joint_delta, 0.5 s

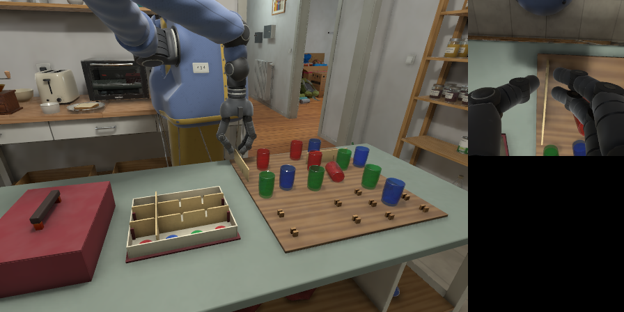R joints 113 24 -109 139 -69 6 123, 479 -40 68, 1 0 -100, 17 98 0, 18, tips 0 -21 177, 15 19 178, -15 19 179. Torso joints 601. Base. Camera 1199 -387 404, -82 39 -42, 42 91 1

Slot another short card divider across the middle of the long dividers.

R491496486498507481498501t500500500i500500500m500500500 B500500500
